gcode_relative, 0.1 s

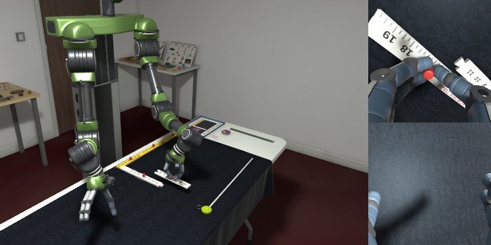R 520 -532 149, 47 -40 -79, 0 -89 46, 126, tips 0 -75 146, 12 74 147, -12 74 147. L 521 -80 74, -6 3 -100, -78 -62 2, 3, tips 0 12 145, 12 -5 145, -12 -10 147. Base. Camera 1256 -1072 903, -52 75 -40, 81 58 3

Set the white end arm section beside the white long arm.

T2 G91 G1 X11.0 Y-6.3 Z-6.3 A-0.2 B-0.1 C0.3 S0.0
T2 M100 (index) 0.0 0.6 -0.9
